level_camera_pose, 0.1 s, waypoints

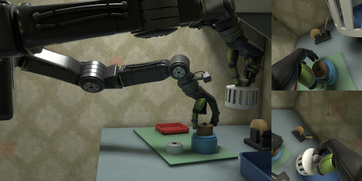R 306 80 817, 1 100 -2, 90 0 44, 15, tips 16 31 124, 24 61 125, 7 62 126, -10 43 56, -22 42 51. L 235 239 949, 0 100 -1, -85 -1 -53, 69, tips 15 -5 125, 23 -88 126, 6 -89 125, -10 -40 66, -21 -39 60. Base. Camera 344, 0 13 99, 100 0 0
R577520454501600498590500544015t500500500i500500500m500500500r500500500l500500500 L559560487500600499415499447069t500500500i500500500m500500500r500500500l500500500 B500500500

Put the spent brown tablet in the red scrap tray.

R577520454501600499590500544001t501521493i499491497m499487494r501499500 L559562487500600499415500447062t500492500i500502500m500504500r500500499
